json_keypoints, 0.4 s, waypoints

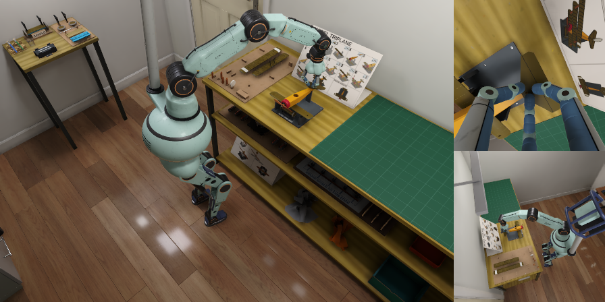R 609 -146 912, 0 0 -100, 67 -74 0, 11, tips 0 -17 145, 12 7 144, -9 5 142. Base. Camera -403 -1114 2016, 29 57 -77, 86 -50 -4
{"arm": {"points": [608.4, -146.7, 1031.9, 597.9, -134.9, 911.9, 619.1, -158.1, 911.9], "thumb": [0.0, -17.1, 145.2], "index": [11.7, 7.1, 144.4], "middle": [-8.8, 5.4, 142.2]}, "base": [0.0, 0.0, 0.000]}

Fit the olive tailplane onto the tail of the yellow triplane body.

{"arm": {"points": [608.5, -148.2, 1043.3, 596.0, -134.4, 923.2, 621.3, -162.1, 923.3], "thumb": [0.0, -18.7, 146.0], "index": [15.6, 9.2, 145.6], "middle": [-15.6, 8.7, 145.7]}, "base": [0.0, -0.1, 0.000]}
